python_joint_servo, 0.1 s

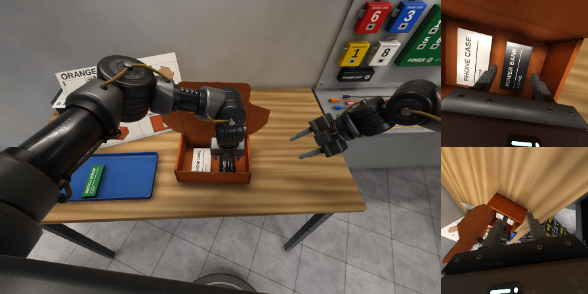R joints 82 46 -96 98 -47 10 10, 555 -186 167, 10 59 -80, -71 -52 -47, 51. L joints 82 1 -112 77 -65 -17 -7, 567 39 56, 24 3 -97, 10 -99 -1, 71. Torso joints 857. Base. Head 7 53. Camera 125 9 695, 60 7 -79, 12 -99 0
right.servo_j([1.425, 0.797, -1.674, 1.709, -0.814, 0.176, 0.178])
right.gripper.move(0.051)
left.servo_j([1.437, 0.015, -1.963, 1.341, -1.131, -0.291, -0.130])
left.gripper.move(0.071)
torso.move(0.857)
base.move(0.000, 0.000, 0.000)
head.move(0.122, 0.918)

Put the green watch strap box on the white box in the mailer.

right.servo_j([1.427, 0.797, -1.673, 1.710, -0.817, 0.177, 0.181])
left.servo_j([1.543, 0.057, -1.943, 1.484, -1.229, -0.245, -0.028])
torso.move(0.856)
